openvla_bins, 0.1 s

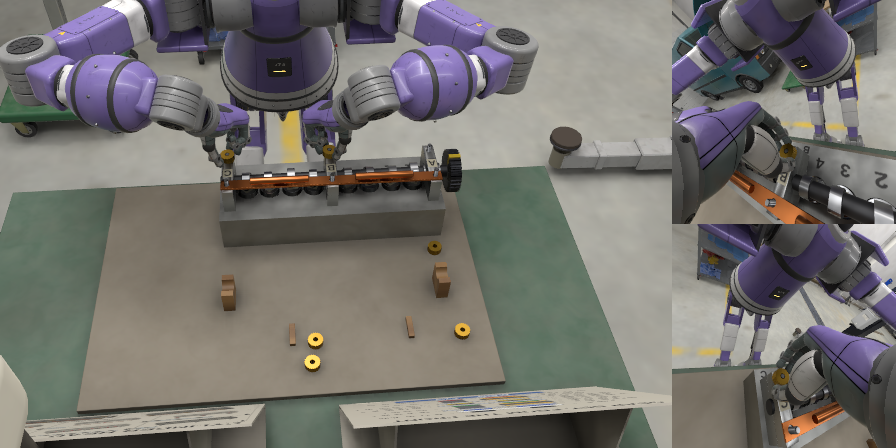R -198 -127 1223, -1 65 76, 52 -64 56, 27, tips 15 26 124, 24 68 125, 6 68 125, -10 40 65. L -12 -135 1234, -2 65 76, 73 53 -44, 18, tips 16 -31 124, 24 -66 125, 6 -63 125, -10 -41 61. Base. Camera 1001, 1 -65 -76

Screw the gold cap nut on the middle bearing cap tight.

128 128 128 128 100 96 49 128 129 128 128 127 128 128 128 128 128 128 128 128 127 128 127 155 160 9 129 132 130 129 125 129 128 126 129 128 128 128 128 128 128
